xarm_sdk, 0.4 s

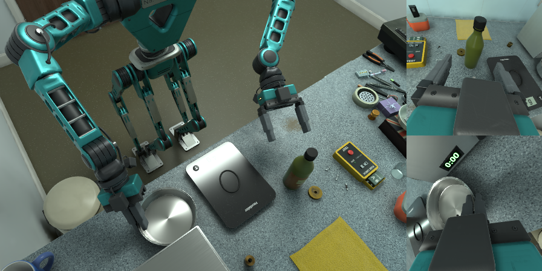R 659 -421 32, 67 2 -74, -36 -87 -35, 7. L 699 19 123, 88 -29 -37, -31 -95 0, 94. Camera 911 -454 782, -42 35 -84, 58 81 5
right.set_servo_cartesian([658.9, -420.9, 32.1, -154.9, -35.1, -37.5])
right.set_gripper_position(66)
left.set_servo_cartesian([699.0, 19.3, 122.5, 179.5, -68.4, -17.7])
left.set_gripper_position(848)

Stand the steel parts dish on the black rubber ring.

right.set_servo_cartesian([658.7, -421.0, 46.6, -154.8, -35.2, -37.5])
right.set_gripper_position(0)
left.set_servo_cartesian([698.8, 19.3, 122.7, 179.5, -68.4, -17.7])
